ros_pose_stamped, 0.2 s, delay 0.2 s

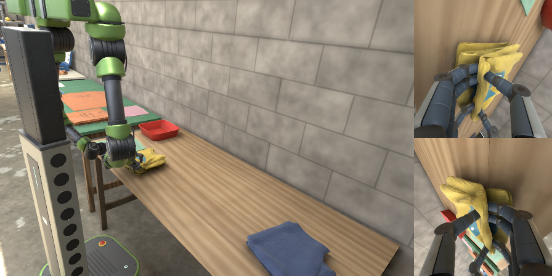R 333 -58 72, 68 17 -71, -73 5 -69, 4, tips 0 -10 142, 12 12 144, -12 11 144. L 327 58 71, 70 -8 -71, 71 12 69, 3, tips 0 8 142, 12 -12 145, -12 -11 144. Base. Camera -494 -1199 850, 72 57 -39, 64 -76 7
right_pose: {position: {x: 0.3326, y: -0.0576, z: 0.0724}, orientation: {x: -0.660, y: 0.648, z: -0.201, w: 0.322}}
right_gripper: {position: 0.0038}
right_thumb: {thumb_x: 0.0000, thumb_y: -0.0096, thumb_z: 0.1420}
right_index: {index_x: 0.0115, index_y: 0.0117, index_z: 0.1435}
right_middle: {middle_x: -0.0115, middle_y: 0.0109, middle_z: 0.1443}
left_pose: {position: {x: 0.3271, y: 0.0581, z: 0.0710}, orientation: {x: 0.624, y: 0.682, z: 0.223, w: 0.310}}
left_gripper: {position: 0.0029}
left_thumb: {thumb_x: 0.0000, thumb_y: 0.0082, thumb_z: 0.1419}
left_index: {index_x: 0.0115, index_y: -0.0124, index_z: 0.1445}
left_middle: {middle_x: -0.0115, middle_y: -0.0112, middle_z: 0.1445}
base: {forward: 0.0000, left: 0.0000, turn_left: 0.000}

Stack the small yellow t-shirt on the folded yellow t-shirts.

right_pose: {position: {x: 0.3290, y: -0.0565, z: 0.0697}, orientation: {x: -0.660, y: 0.648, z: -0.202, w: 0.322}}
right_gripper: {position: 0.0005}
right_thumb: {thumb_x: 0.0000, thumb_y: 0.0101, thumb_z: 0.1311}
right_index: {index_x: 0.0115, index_y: -0.0020, index_z: 0.1374}
right_middle: {middle_x: -0.0115, middle_y: -0.0057, middle_z: 0.1365}
left_pose: {position: {x: 0.3235, y: 0.0593, z: 0.0694}, orientation: {x: 0.624, y: 0.682, z: 0.223, w: 0.310}}
left_gripper: {position: 0.0000}
left_thumb: {thumb_x: 0.0000, thumb_y: -0.0112, thumb_z: 0.1304}
left_index: {index_x: 0.0115, index_y: 0.0036, index_z: 0.1373}
left_middle: {middle_x: -0.0115, middle_y: 0.0058, middle_z: 0.1366}
base: {forward: 0.0000, left: 0.0001, turn_left: 0.000}
